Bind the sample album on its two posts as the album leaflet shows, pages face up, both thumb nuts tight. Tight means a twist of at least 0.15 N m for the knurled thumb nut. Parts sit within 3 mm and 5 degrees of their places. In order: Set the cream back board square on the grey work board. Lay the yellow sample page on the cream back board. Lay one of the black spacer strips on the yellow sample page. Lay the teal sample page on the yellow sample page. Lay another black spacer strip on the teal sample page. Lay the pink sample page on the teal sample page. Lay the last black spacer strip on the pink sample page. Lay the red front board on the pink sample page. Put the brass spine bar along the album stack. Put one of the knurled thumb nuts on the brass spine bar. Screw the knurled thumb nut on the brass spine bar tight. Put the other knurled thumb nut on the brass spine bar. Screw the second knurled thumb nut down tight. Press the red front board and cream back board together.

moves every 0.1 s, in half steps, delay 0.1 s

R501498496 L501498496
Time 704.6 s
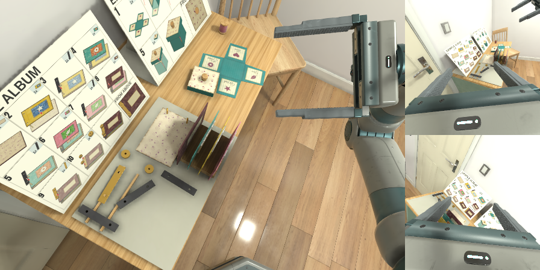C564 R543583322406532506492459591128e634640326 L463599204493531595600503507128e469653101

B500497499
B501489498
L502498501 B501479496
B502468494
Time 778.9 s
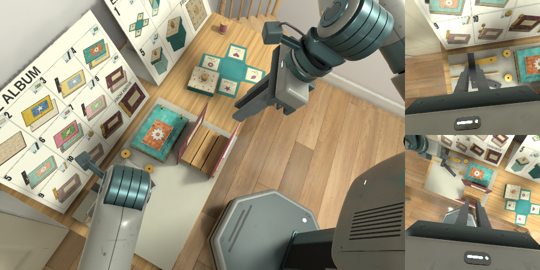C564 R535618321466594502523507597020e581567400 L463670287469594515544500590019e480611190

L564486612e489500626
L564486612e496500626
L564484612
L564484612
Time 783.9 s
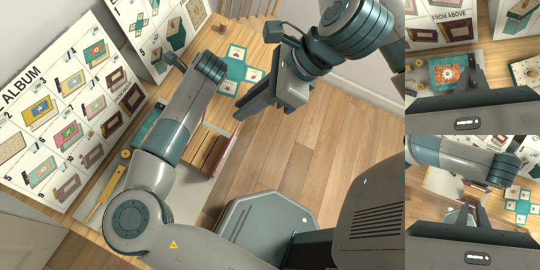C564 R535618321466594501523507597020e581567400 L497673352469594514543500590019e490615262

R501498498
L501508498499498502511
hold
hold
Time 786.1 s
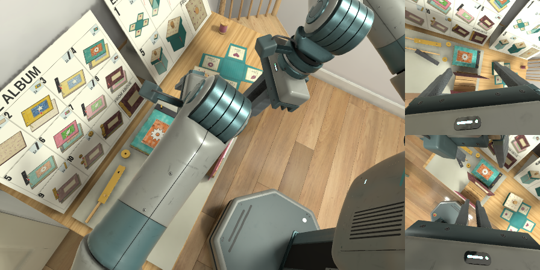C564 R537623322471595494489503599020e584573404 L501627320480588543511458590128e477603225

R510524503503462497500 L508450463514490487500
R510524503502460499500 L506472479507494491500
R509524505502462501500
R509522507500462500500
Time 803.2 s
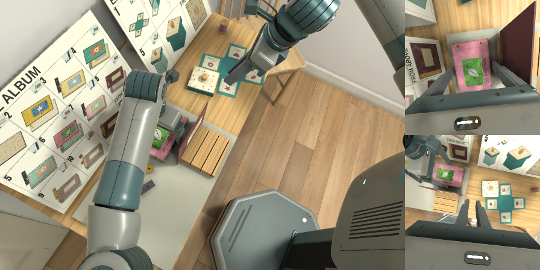C564 R535633356468594512540502592020e605581416 L491673334508599515591500458121e482618240

L487426444504518507500
L482430424504526507460
L477446404504530509460
L474464395504530509460
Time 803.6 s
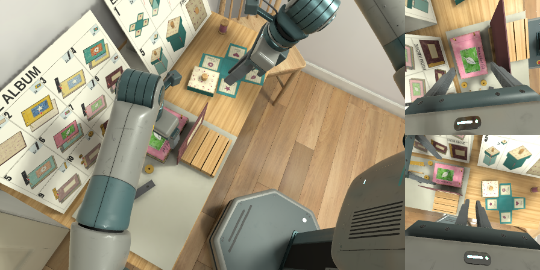C564 R536633356468594511540502592020e605581416 L488661324505598517585505447094e479612232

L473484389504530509460
L474500387502530509460
L475520389501530511486
L475536397501528511500e511512393
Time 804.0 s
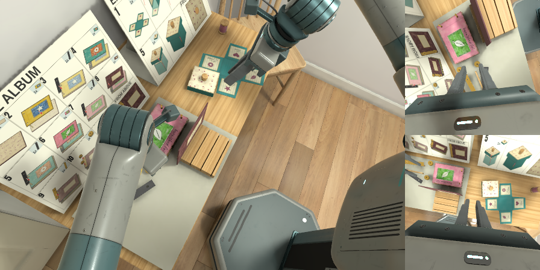C564 R535633356468594512540502592020e605581416 L483658304502598519573512432033e477610212

L479548413502524509500e516518407
L484552431500518506500e516520428
L492546456e512518451
L496532478499504502500
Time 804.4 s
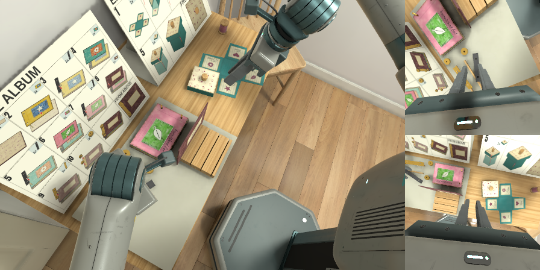C564 R535633356468594512540502592020e605580416 L480667290499598520562516423034e480613194

L500516492500502500500
hold
hold
hold
hold
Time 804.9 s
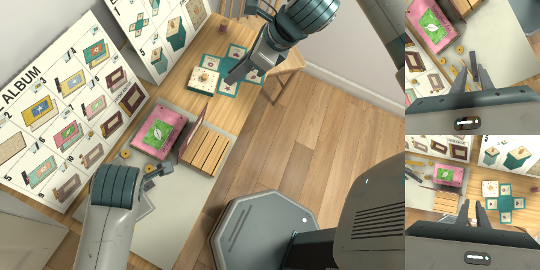C564 R535633356468594512540502592020e605580416 L479670288499598520561516422034e481614190

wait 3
L501510498
L501520498498500499500
L501530498
L502532501
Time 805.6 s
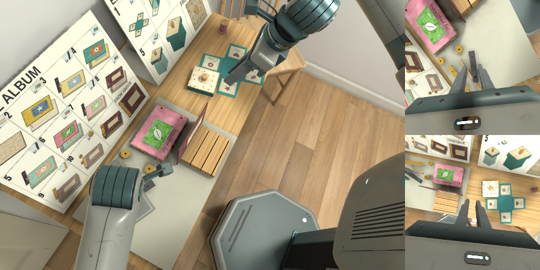C564 R535633356468594512540502592020e605580416 L479672288499598519561515422034e481615190

L502528501
L502520501499500502500
hold
hold
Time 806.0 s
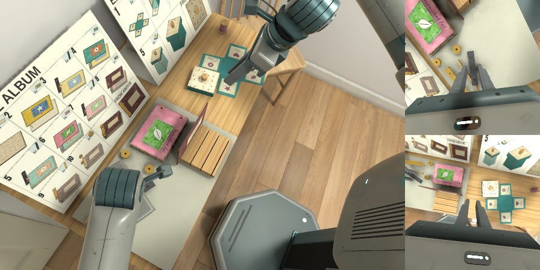C564 R535633356468594512540502592020e605580416 L479677288499598518561515422034e481617191

L502500499500500500500
L502498499500500500481
hold
hold
hold
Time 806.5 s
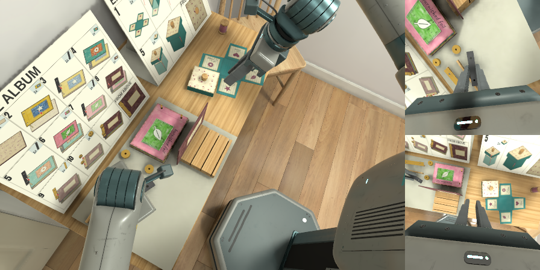C564 R535633356468594512540502592020e605580416 L479678288499598518561515422019e481618191

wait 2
L501490502
L502480507
L505470518498506499500
L507466533496514501500
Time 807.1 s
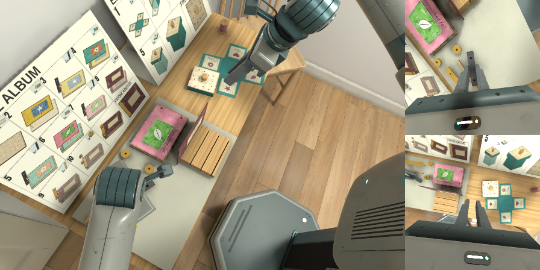C564 R535633356468594512540502592020e605580416 L479676288499598518561515422019e481617191

L509470548494526500500
L512480561492532500500
L511486565492536500500
L512488568492538500500
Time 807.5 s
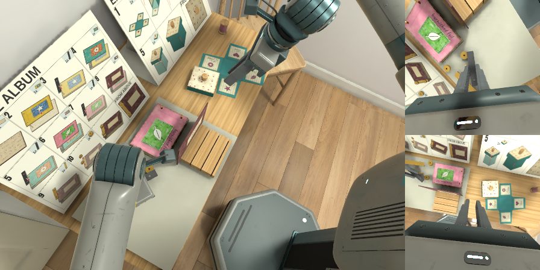C564 R535633356468594512540502592020e605580416 L480671296502599515550512414019e479614201

L512486568494540500500
L513486570494540500500
L513486570494538498500
L513486570494538498500
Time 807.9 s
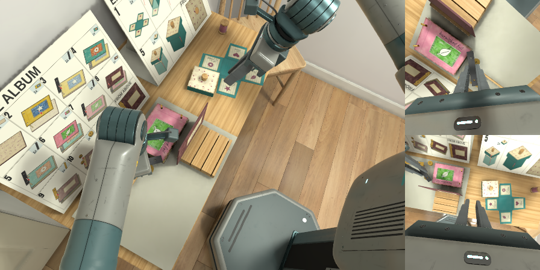C564 R535633356468594512540502592020e605580416 L482670308505599509528507404019e478612218

L514488568495538496500
L512488568494538498500
L512488568495538496500
L512488568495538496500
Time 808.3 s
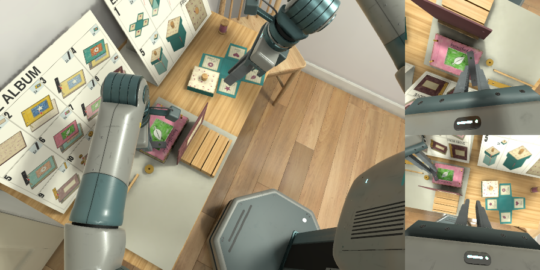C564 R535633356468594512540502592020e605580416 L484668321509600503504503400019e479609234

L512486568497538495500
L512486568497540495500
L512492560497540495500
L511500549497538495500
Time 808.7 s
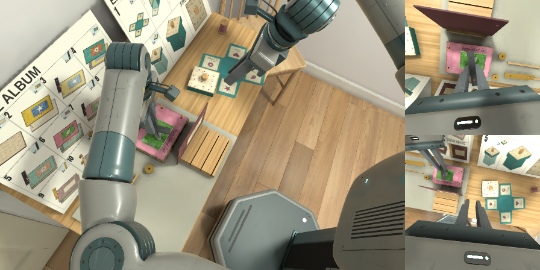C564 R535633356468594512540502592020e605580416 L486666334513599498480500402019e484606251

L507506533497530495500
L503508518499524496500
hold
hold
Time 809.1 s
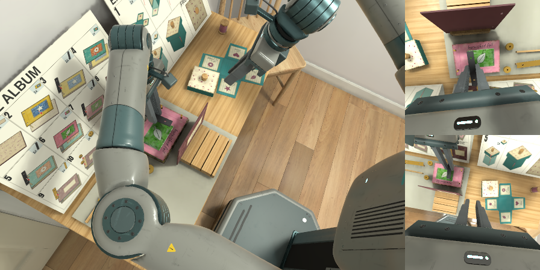C564 R536633356468594512540502592020e605580416 L487667341515599493460499408019e488605262

hold
L502498499500500500500
L502498499
hold
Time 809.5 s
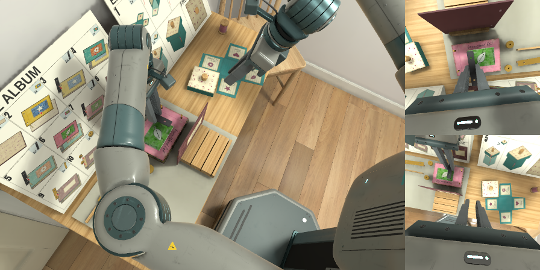C564 R535633356468594512540502592020e605580416 L487667342516599493458500409019e489605262

hold
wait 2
L510498503
L520500510
L532502519500502500500
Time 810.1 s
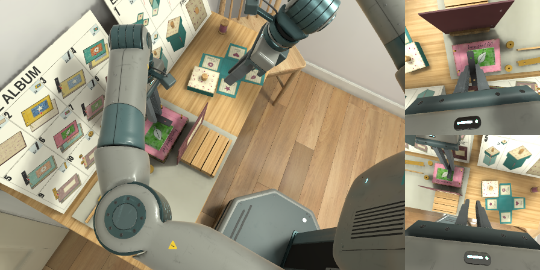C564 R535633356468594512540502592020e605580416 L487667342516598493458500409019e489605262

L537502523
L540502526
L540500526501500498500
L537500523
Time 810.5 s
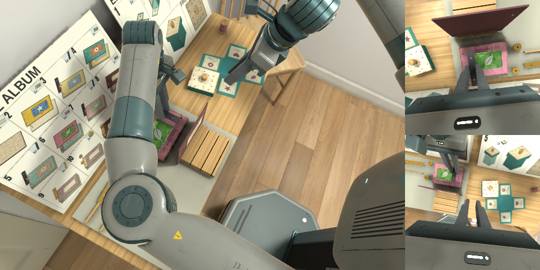C564 R536633356468594512540502592020e605580416 L493668346515598492457500410019e491606267

L531500517
L520504510
L510506503
L504510499
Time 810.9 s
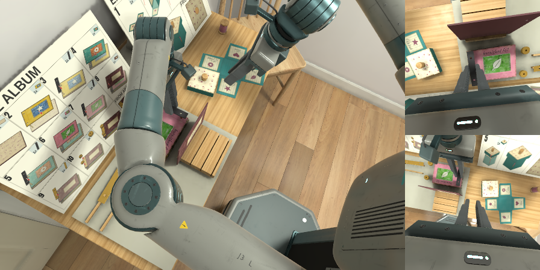C564 R536633356468594512540502592020e605580416 L499668350516598492457500410019e493606270

L501510496
L501510496
L501510498
L501510498
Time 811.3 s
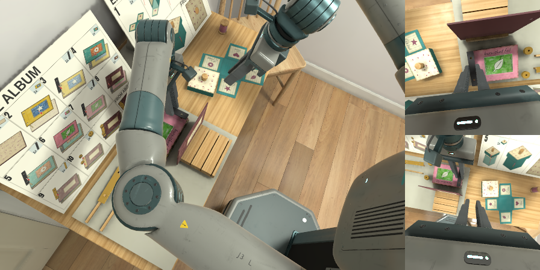C564 R535633356468594512540502592020e605580416 L499670350516598492457500410019e494607270

L501508498
L501504496
hold
hold
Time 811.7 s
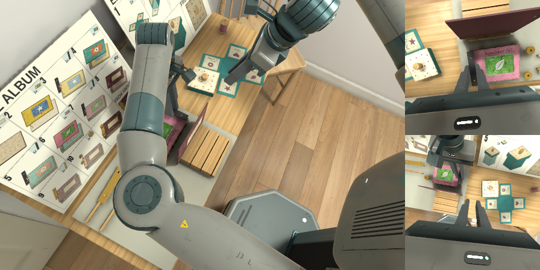C564 R536633356468594512540502592020e605580416 L499672350516598492457500410019e494608270

hold
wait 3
L501502498
L501508498
L501510498
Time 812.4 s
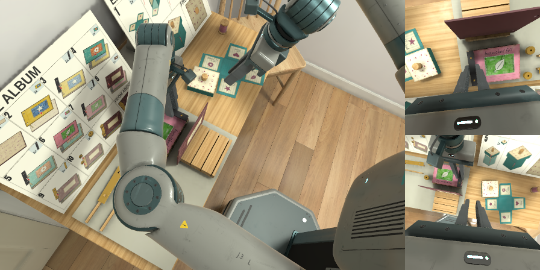C564 R536633356468594512540502592020e605580416 L499672350516598492457500410019e494609270

L501510496
hold
L501502496500500500511
hold
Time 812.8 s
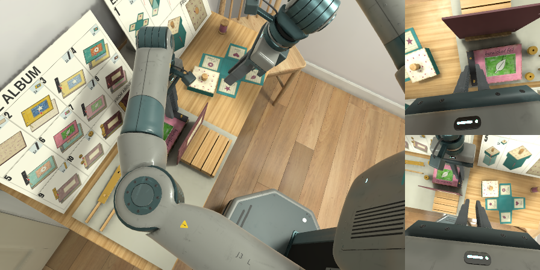C564 R535633356468594512540502592020e605580416 L499674350516598492457500410019e494610270

hold
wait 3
R499500496500494500500 L501486496
R496500493501486498500 L502472494
R493502488502474494500 L502452486505496504500
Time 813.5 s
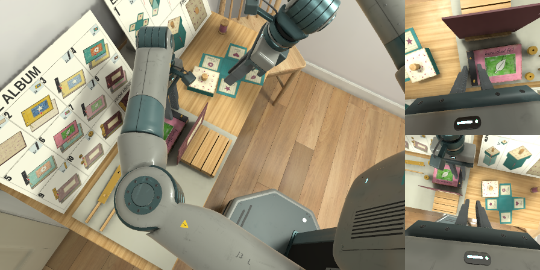C564 R535633356468594511539502592020e605580416 L499674350517598492457500410030e494610270

R490504483502466492500 L503438476509490507500
R487504480502462492500 L503432461515482513500
R485504479502460494500 L503430453518478516540
R485504481502460494500 L504430447522474517540
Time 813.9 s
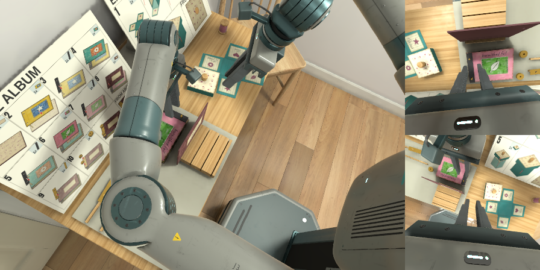C564 R534634354470595506522500598020e604582416 L499665347513599498462503407030e489605263

R486506482502460494500 L504430447525474515540
R485506481501460496500 L505430445525472513540
R485506479501460496500 L505428445525472513540
R485506479501460496500 L504430443526472511520
